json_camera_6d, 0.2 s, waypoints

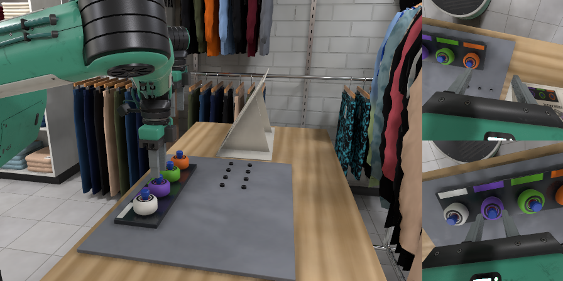R -130 71 860, -1 95 31, 21 -30 93, 37. L -107 -96 1071, 0 95 30, 20 -29 93, 80. Base. Camera 421, 1 -95 -30
{"right": {"position": [-0.130, 0.071, 0.860], "rotation": [-0.978, -0.069, 0.195, 0.207, -0.301, 0.931], "gripper": 0.037}, "left": {"position": [-0.107, -0.096, 1.071], "rotation": [-0.979, -0.062, 0.194, 0.204, -0.293, 0.934], "gripper": 0.080}, "base": [0.000, 0.000, 0.000]}

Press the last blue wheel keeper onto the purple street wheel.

{"right": {"position": [-0.134, 0.038, 0.843], "rotation": [-0.979, -0.068, 0.191, 0.203, -0.303, 0.931], "gripper": 0.077}, "left": {"position": [-0.108, -0.095, 1.070], "rotation": [-0.979, -0.069, 0.190, 0.202, -0.299, 0.933], "gripper": 0.080}, "base": [0.000, 0.000, 0.000]}
